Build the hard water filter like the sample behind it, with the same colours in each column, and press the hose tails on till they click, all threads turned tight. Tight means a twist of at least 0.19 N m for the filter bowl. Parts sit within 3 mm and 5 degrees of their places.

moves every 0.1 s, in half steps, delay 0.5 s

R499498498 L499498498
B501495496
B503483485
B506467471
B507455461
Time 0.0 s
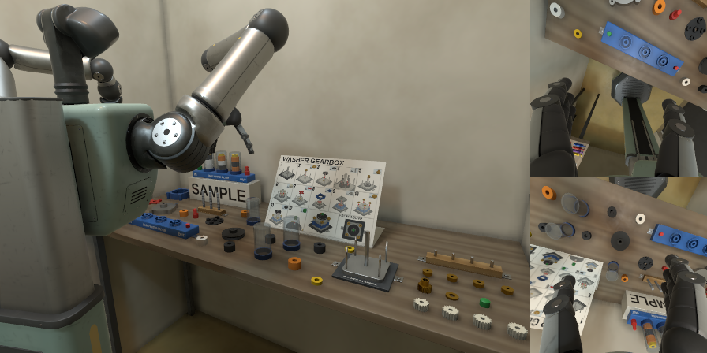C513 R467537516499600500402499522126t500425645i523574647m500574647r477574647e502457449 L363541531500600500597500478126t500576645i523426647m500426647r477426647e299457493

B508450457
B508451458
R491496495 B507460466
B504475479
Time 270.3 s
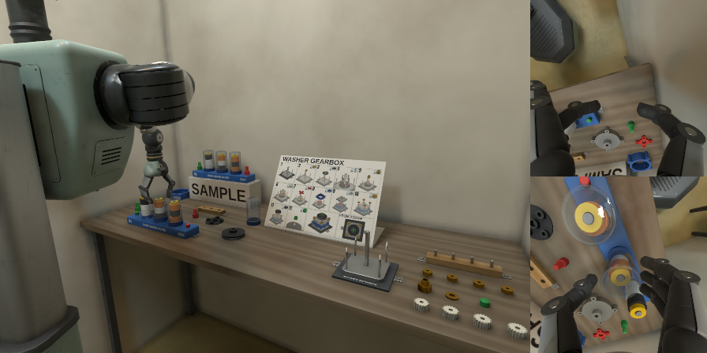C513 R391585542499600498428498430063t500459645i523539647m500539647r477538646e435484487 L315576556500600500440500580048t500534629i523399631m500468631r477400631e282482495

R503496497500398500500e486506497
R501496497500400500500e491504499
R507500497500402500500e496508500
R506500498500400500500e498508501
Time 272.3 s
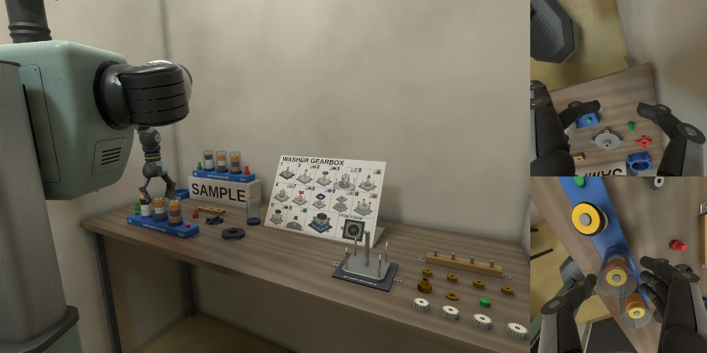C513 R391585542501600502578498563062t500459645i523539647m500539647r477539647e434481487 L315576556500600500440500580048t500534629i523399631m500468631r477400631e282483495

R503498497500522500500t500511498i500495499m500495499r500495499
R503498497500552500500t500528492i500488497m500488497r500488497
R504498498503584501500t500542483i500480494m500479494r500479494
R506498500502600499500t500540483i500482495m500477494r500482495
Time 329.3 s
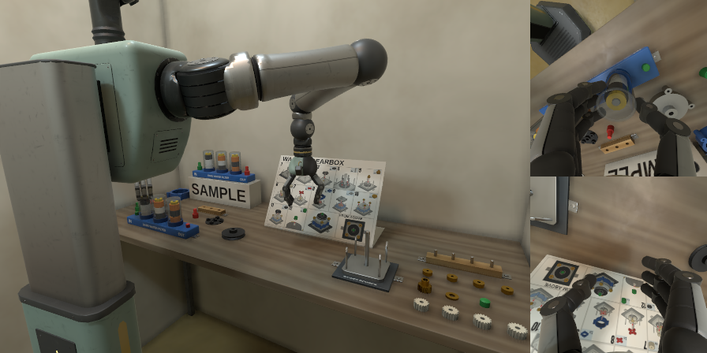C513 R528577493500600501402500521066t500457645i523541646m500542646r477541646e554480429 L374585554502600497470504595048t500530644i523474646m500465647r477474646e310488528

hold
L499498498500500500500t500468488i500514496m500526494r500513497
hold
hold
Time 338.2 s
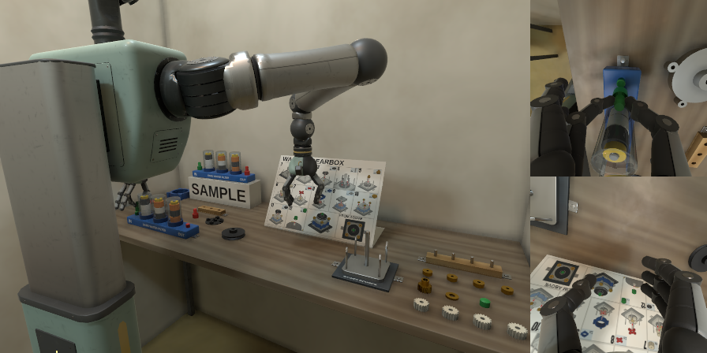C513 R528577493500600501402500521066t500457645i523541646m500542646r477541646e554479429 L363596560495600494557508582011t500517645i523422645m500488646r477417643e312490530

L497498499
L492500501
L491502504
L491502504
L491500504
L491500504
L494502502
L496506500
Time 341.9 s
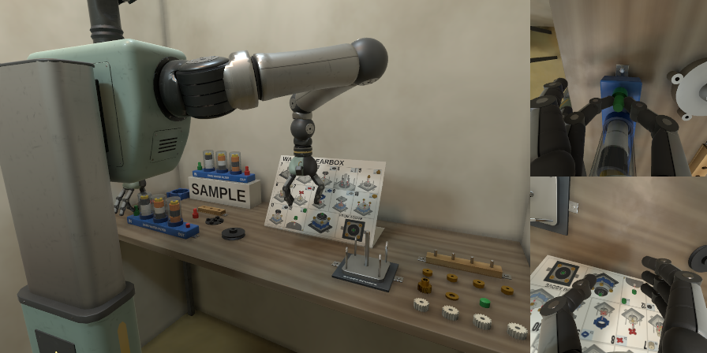C513 R528577492500600501402500521066t500457645i523541646m500542646r477541646e554479429 L360602562495600494557508582011t500515643i523421644m500487645r477421645e313493530

hold
hold
L501502497t500482492i500501501m500530484r500501500
L501498497t500487495m500524489
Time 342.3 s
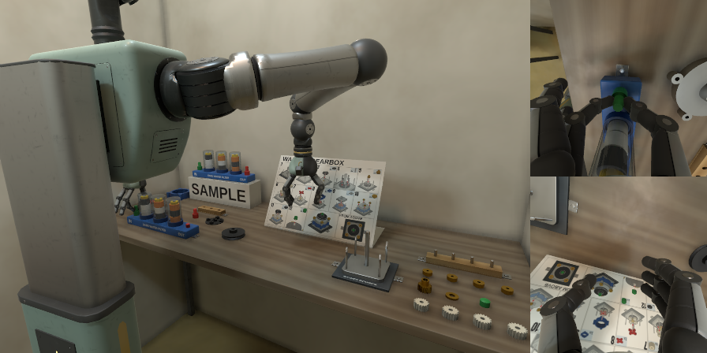C513 R528577493500600501402500521066t500457645i523541646m500542646r477541646e554480429 L360602562495600493557509581010t500515643i523421644m500487646r477421645e313493530

L501496497t500490496m500519492r500501500
L501494497t500492497m500516494
L501492497t500493497m500513495
Lt500494498m500511496
L502492499t500494498m500510496
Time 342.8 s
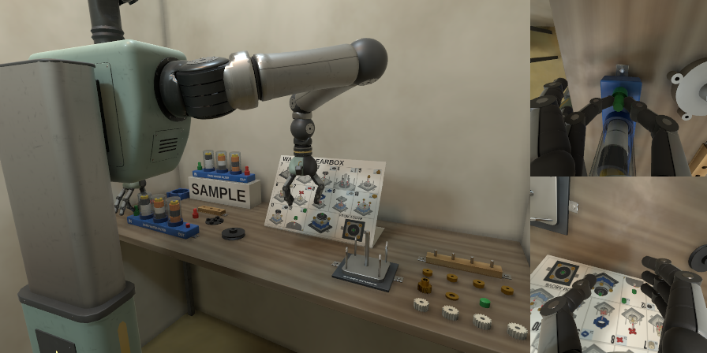C513 R528577493500600501402500521066t500457645i523541646m500542646r477541646e554479429 L360602562495600493557508582010t500515644i523421645m500487646r477422645e313493530

Lt500495498m500509497r500499500
Li500498499m500508497r500498499
Li500497498r500497499
L499496498t500497499m500506498
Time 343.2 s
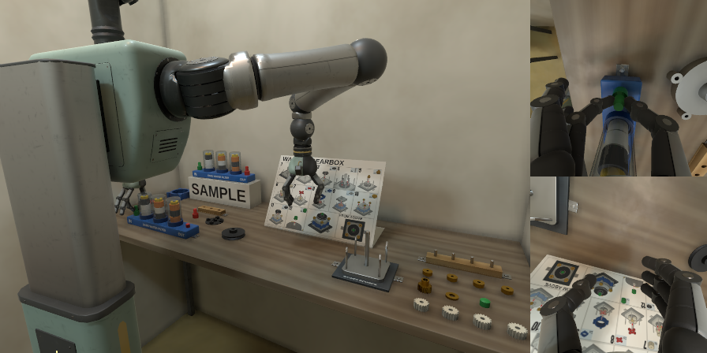C513 R528577493500600501402500521066t500457645i523541646m500542646r477541646e554479429 L360601562495600493557508582011t500516644i523422645m500488646r477423645e312493530

Lt500499500i500501500m500502499r500500501
L499496498500498500500t500501500i500502501m500499500r500502501
hold
Lt500501500i500501501
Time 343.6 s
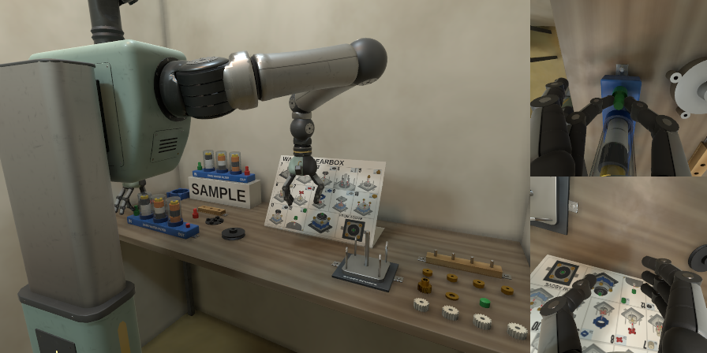C513 R528577493500600501402500521066t500457645i523541646m500542646r477541646e554479429 L360601562496600494557508582012t500516644i523422645m500487647r477422645e312492530

Lt500502500m500499500
Lt500504500m500497500
Lt500507500i500492496m500492499r500492496
Lt500509500i500486492m500490499r500486492
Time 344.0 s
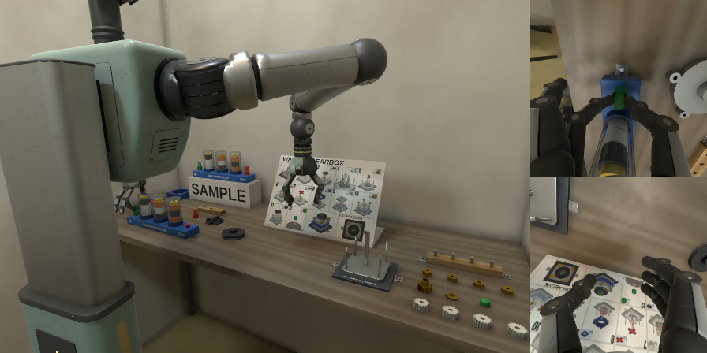C513 R528577493500600501402500521066t500457645i523541646m500542646r477541646e554479429 L360600562496600494557508582014t500517645i523422645m500485647r477421645e312492530

Lt500507500i500486492r500481488
L498500496t500504500i500487491m500496500r500487491
Lt500501500i500488491r500489492
Li500491493r500493494
Li500494495r500495496
hold
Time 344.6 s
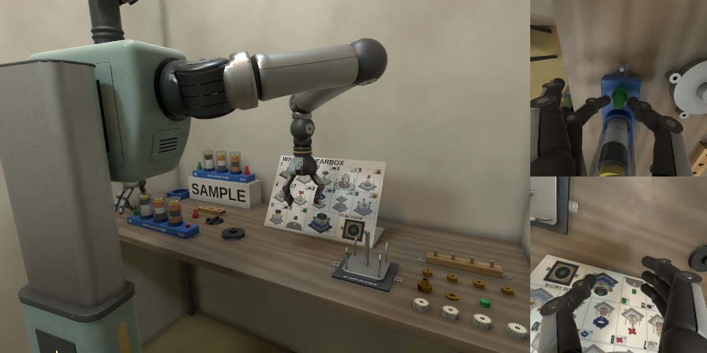C513 R528577493500600501402500521066t500457645i523541646m500542646r477541646e554479429 L360600562496600494557508582026t500523645i523416642m500479647r477416642e312492530

L501486497t500501500m500499500
L501464497i500499499
L502440499500498500500
L506420500
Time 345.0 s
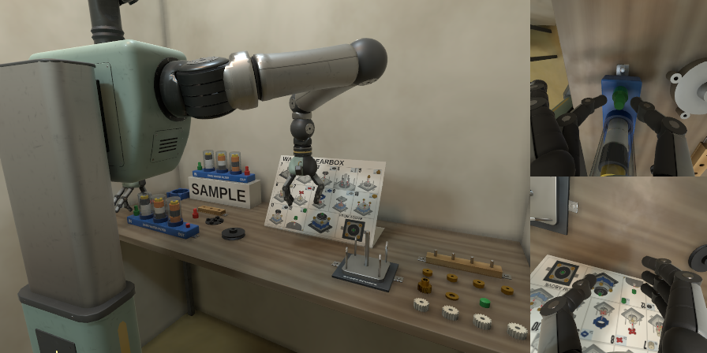C513 R528577493500600501402500521066t500457645i523541646m500542646r477541646e554479429 L360601562496600494557508582034t500527645i523400632m500475646r477400632e312492529

L522410500500492500500e505456502
L545412503500484500500e528444514
L568428508500480500500e553442528
L584456508498478501500e567464537
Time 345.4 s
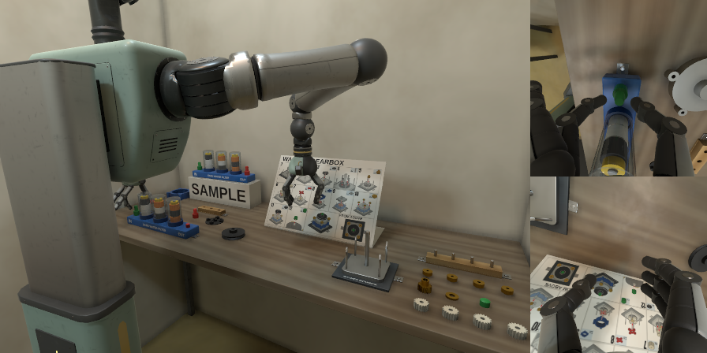C513 R528577493500600501402500521066t500457645i523541646m500542646r477541646e554479429 L360597562496600494557508582035t500527645i523398629m500475647r477398629e311491529

L595474510500478500500e580476540
L602492509500478500500e586486540
L602498509500478500500e595482536
L602498509502480499500e593488530
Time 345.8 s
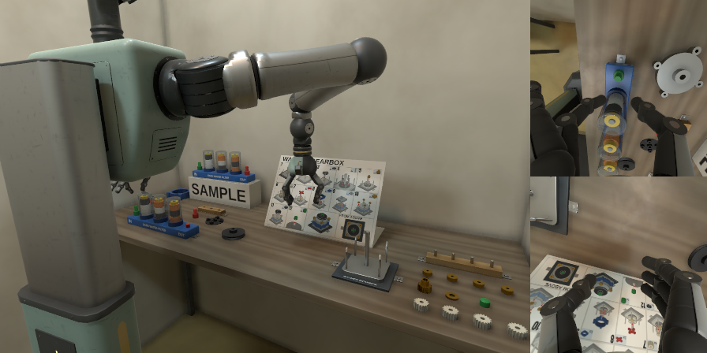C513 R528577493500600501402500521066t500457645i523541646m500542646r477541646e554479429 L365579563497600494551507586036t500527645i523398629m500474647r477398629e312482529

L602502509502480499500e593500526
L597514509499478498500e592514522
L590532508499478498500
L574556506502478499500
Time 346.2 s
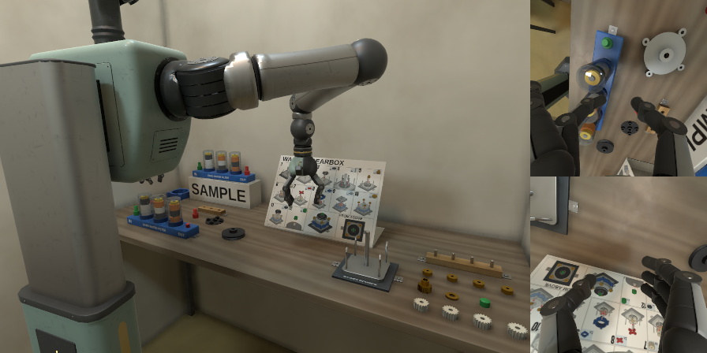C513 R528577493500600501402500521066t500457645i523541646m500542646r477541646e554479429 L385573565497600493536508593036t500527645i523398629m500474647r477398629e328476537

L554578504502478499500
L528590504502480499500
L509584501502482499500
L499566498501486497500
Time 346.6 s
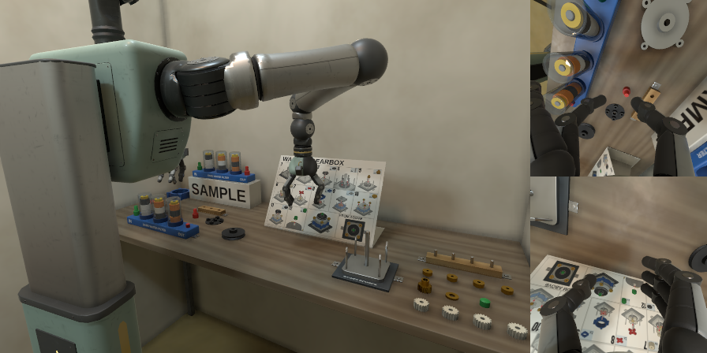C513 R528577493500600501402500521066t500457645i523541646m500542646r477541646e554479429 L408574568498600492520508598036t500527645i523398629m500474647r477398629e348475542

L497542497499490498500
L495518498
hold
hold
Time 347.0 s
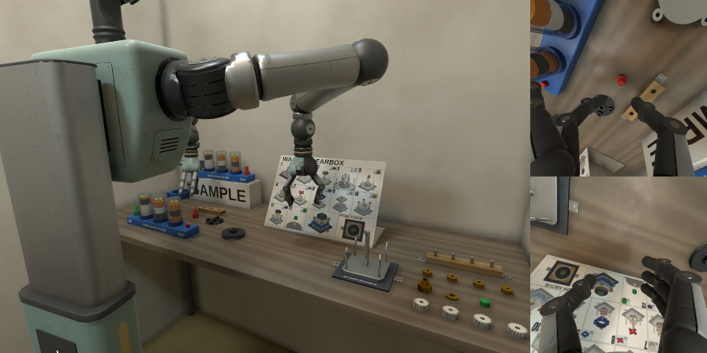C513 R528577493500600501402500521066t500457645i523541646m500542646r477541646e554479429 L421590569499600492503508600036t500527645i523398629m500474647r477398629e362486545

hold
hold
hold
L498496501
